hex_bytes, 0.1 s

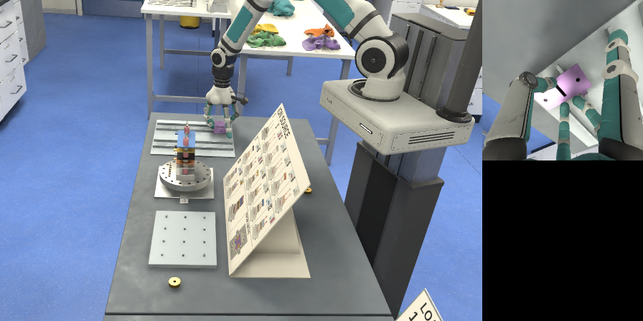R -19 761 1575, 0 100 0, -100 0 -6, 39, tips 0 -29 146, 100 -33 140, 13 24 146, -12 24 146, -92 -30 144. Base. Camera 793, 4 50 87, 100 -8 0

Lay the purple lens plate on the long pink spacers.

8018027C3800800800D8C800800800800800800800800800800800800800800800800800800
